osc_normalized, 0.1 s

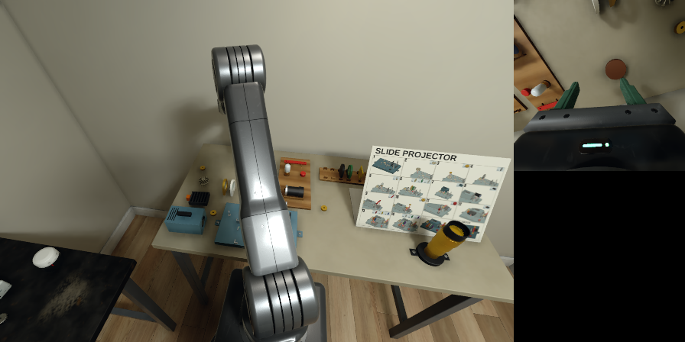R 659 182 116, 0 -1 -100, 24 97 -2, 77. Base. Camera -87 15 751, 70 12 -70, 17 -99 0

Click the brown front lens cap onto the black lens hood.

[0.025, 0.063, -0.078, 0.000, 0.000, 0.000, -0.40, 0.000, 0.000, 0.000]
